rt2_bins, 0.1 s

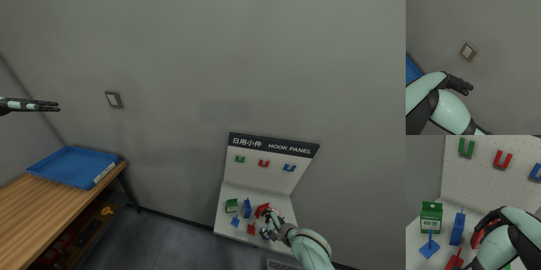R 382 -138 145, 6 47 -88, 99 -12 0, 40, tips 13 2 100, 13 73 98, 5 37 63. L 277 466 625, 67 -70 -26, -63 -72 30, 81, tips 13 10 103, 18 -89 104, 3 -89 105. Base. Camera 81 25 750, 80 21 -57, 26 -97 0

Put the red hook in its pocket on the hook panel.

0 135 128 116 128 128 128 171 128 131 128 129 125 128 128 128 128 128 128 128 128 128 128 0 128 128 128 128 128 128 128 128 128 128 128 128
